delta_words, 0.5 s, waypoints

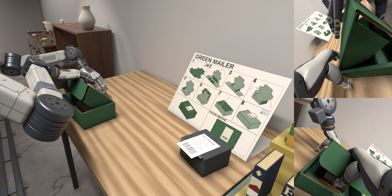R -309 372 850, 27 93 26, 66 -37 65, 96, tips 16 -9 123, 21 105 124, 4 106 125, -13 107 122, -28 103 103. L -283 444 962, 7 100 -5, -86 9 51, 95, tips 15 11 123, 21 -94 127, 4 -104 125, -13 -104 122, -28 -103 103. Base. Camera 1293, 0 44 90, 100 0 0

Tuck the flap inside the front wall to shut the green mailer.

R left 21 up 15 near 20 tipnear 3 cw 3 tipleft 3t500501500i500500500m501499500r500500500l500500500 L down 1 tipaway 0 open 1t500500500i501496499m499501501r500501500l500500501 B500500500
